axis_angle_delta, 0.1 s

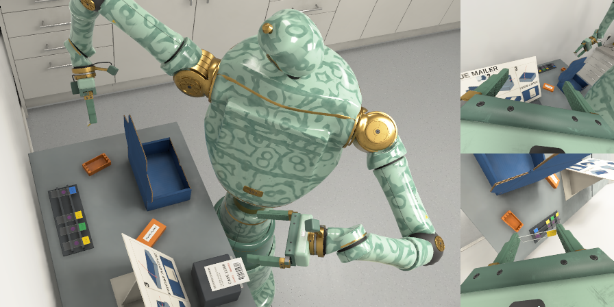R 86 -532 214, 51 40 -76, 65 40 65, 74. L 394 43 416, 9 -93 -35, -99 -7 -7, 110. Base. Camera 968 2 1435, -60 -7 -80, -30 94 15

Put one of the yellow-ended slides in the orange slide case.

right position: 0.1 -0.1 -2.4; rotation: 0.69 0.49 -0.52 14.1; gripper: 7.1
left position: 0.1 0.0 0.0
base: 0.0 0.0 0.0
